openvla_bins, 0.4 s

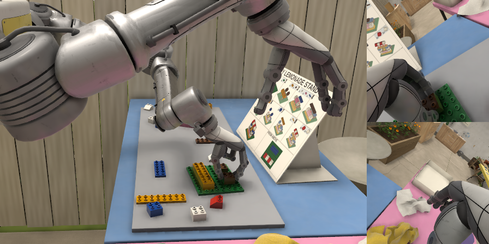R 188 -28 645, -2 94 34, 100 -1 9, 104, tips 9 -10 133, 25 112 135, 7 113 135, -11 113 131. L 125 147 1061, -2 94 33, -98 5 -18, 25, tips 15 -30 134, 25 -72 135, 7 -72 135, -11 -47 60. Base. Camera 538, 2 -94 -34

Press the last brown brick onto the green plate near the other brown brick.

128 128 128 128 128 128 255 128 128 128 128 128 128 128 128 128 128 128 128 128 125 128 126 128 128 27 128 128 128 128 128 129 128 128 128 128 128 128 128 128 128
